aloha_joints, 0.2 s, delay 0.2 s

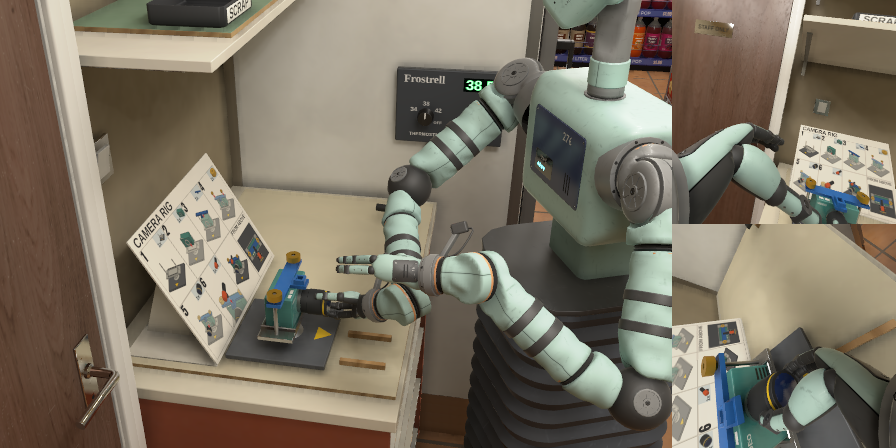R joints 54 9 -84 73 62 -142 -42, 482 -94 103, 92 -39 1, -23 -54 -81, 44, tips 12 11 105, 18 68 105, 3 68 105. L joints 11 32 -18 130 46 -53 83, 434 89 295, 26 -86 -45, -95 -16 -25, 81, tips 13 10 103, 18 -89 104, 3 -89 105. Torso joints 393. Base. Camera 695 1131 952, -17 -86 -48, -98 20 -1
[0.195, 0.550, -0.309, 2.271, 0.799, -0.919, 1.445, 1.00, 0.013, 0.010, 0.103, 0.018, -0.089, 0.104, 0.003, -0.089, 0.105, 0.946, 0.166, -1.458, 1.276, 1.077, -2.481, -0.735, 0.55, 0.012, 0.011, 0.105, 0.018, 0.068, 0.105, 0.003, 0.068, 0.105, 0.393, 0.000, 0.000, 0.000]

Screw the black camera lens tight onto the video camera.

[0.196, 0.551, -0.308, 2.272, 0.800, -0.921, 1.447, 1.00, 0.013, 0.010, 0.103, 0.018, -0.089, 0.104, 0.003, -0.089, 0.105, 0.940, 0.421, -1.492, 1.652, 0.671, -1.927, -0.422, 0.34, 0.015, 0.034, 0.101, 0.017, 0.051, 0.102, 0.003, 0.057, 0.103, 0.392, 0.000, 0.000, 0.000]
